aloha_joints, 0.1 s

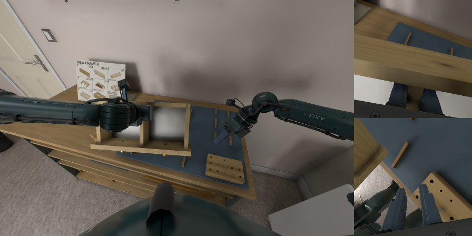R joints 73 68 -80 114 -76 66 11, 401 -201 154, 0 51 -86, 50 -75 -44, 20. L joints 101 39 -108 126 32 -70 95, 510 88 244, 82 -15 -56, -18 -98 1, 14. Torso joints 465. Base. Head -5 42. Camera 113 -7 549, 74 -7 -67, -9 -100 0
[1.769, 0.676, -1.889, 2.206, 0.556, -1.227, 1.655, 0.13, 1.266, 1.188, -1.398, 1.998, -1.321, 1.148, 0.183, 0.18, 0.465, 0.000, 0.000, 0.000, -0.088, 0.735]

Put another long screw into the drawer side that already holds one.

[1.776, 0.678, -1.884, 2.209, 0.577, -1.229, 1.648, 0.00, 1.287, 1.163, -1.439, 2.051, -1.457, 1.248, 0.328, 0.18, 0.465, 0.000, 0.000, 0.000, -0.090, 0.735]
